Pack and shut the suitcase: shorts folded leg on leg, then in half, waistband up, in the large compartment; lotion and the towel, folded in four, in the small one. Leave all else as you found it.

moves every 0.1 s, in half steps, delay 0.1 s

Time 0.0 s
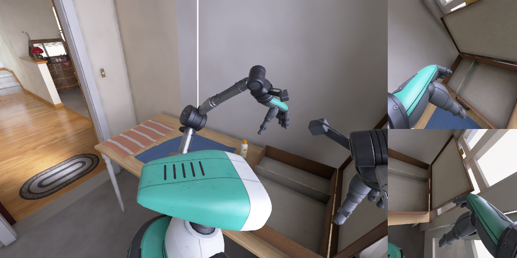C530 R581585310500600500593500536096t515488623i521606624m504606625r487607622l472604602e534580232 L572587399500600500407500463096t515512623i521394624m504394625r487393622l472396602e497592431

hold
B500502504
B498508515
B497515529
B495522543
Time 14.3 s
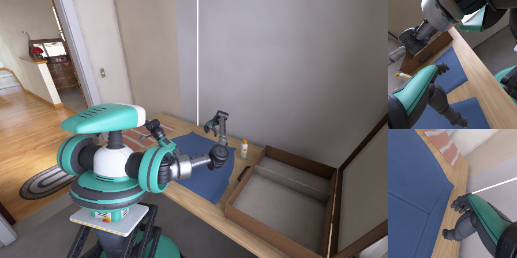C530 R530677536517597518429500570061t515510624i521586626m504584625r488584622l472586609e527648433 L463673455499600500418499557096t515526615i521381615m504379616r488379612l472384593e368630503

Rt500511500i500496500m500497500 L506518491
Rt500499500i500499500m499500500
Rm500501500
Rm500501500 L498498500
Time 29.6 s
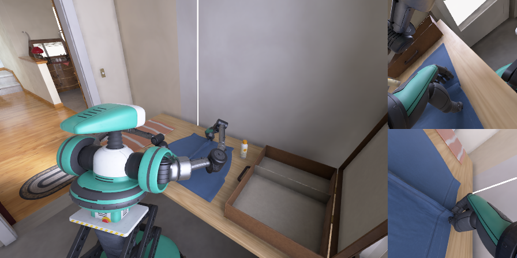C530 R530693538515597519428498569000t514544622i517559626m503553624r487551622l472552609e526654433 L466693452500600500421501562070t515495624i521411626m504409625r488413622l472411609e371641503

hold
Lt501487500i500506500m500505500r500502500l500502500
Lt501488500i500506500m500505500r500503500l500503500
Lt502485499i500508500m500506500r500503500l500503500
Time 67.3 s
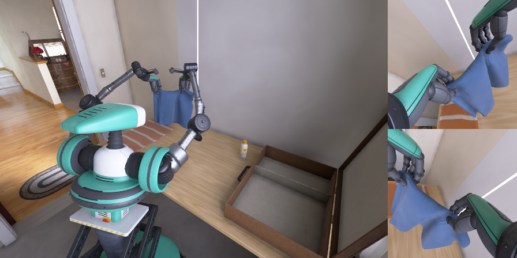C530 R480599543489599511478487597003t520542622i522561626m505558624r488556620l473556610e504613455 L441599542513599510466514407004t515459622i521440625m505441625r487443623l473445609e356600494

R502496502
R502498500
hold
Li499521492
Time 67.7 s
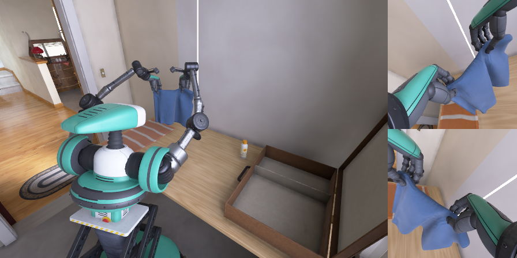C530 R481599544488599511477486596003t520542622i522561626m505558624r488556620l473556610e503612456 L441599542513599510467514407004t515459622i521440625m505441625r487443623l473445609e357599493

hold
Lt504471485m500510495r501504499
L498498498m499511495l500501500
B500497496
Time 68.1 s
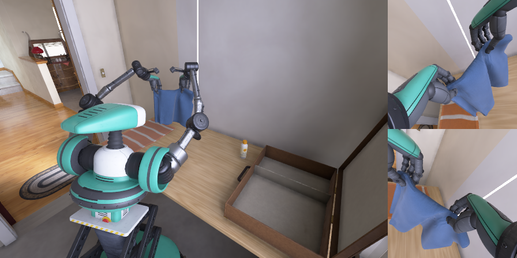C530 R481599544488599511477486596003t520542622i522561626m505558624r488556620l473556610e503612456 L441599542513599510467514407004t516459623i523441626m505441625r487443623l473445609e357599493

Lr501508497 B500490487
B499481475
R511498494 B498473463
Lt503470485r501507497 B498465452
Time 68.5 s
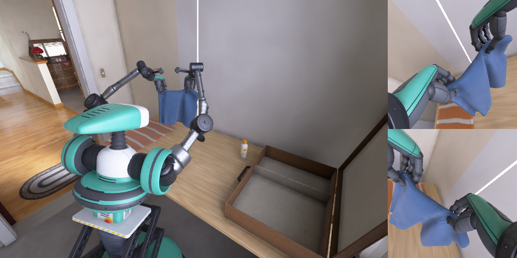C530 R493599539489599511482487598003t520542622i522561626m505558624r488556620l473556610e509612451 L453599539514599509462514409003t516460623i524440626m503442625r487446622l473446609e364599493

B497458443
B496452436
Li496521491 B496448430
B495445425
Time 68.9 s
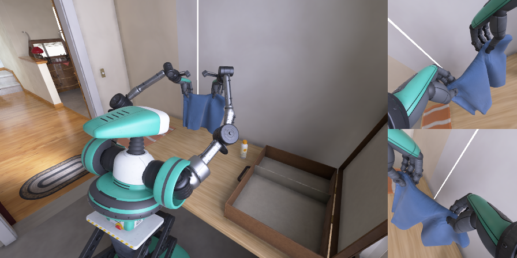C530 R536599513491599513500487599003t519542622i522561626m505558624r488556620l473556610e534612426 L497599520515599507446514417003t517460623i523440626m503442625r487447622l473446609e398599492

B495444423
B495444423
Li500522491 B495445425
B495447428
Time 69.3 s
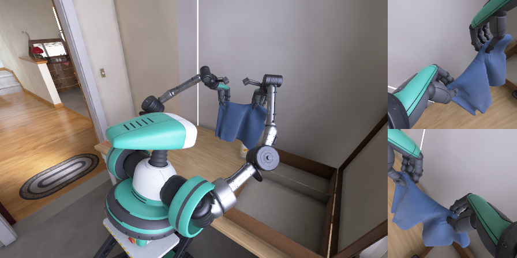C530 R584599468494599515523486596003t519542622i522561626m505559624r488556620l473556610e561612385 L547599484516599503428514432003t516459623i519440626m503442625r487448622l473446609e444599480

Lr501504498 B496452434
B497457441
B497464450
B498471461
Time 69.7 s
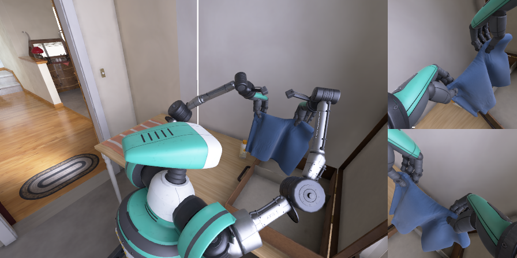C530 R614599423497599516541486590004t519542622i522561626m505559624r488556620l473556610e576612345 L581599446516599501417514447003t517459623i519439626m503442625r487448622l473446609e481599461

B499479472
B500488484
hold
hold
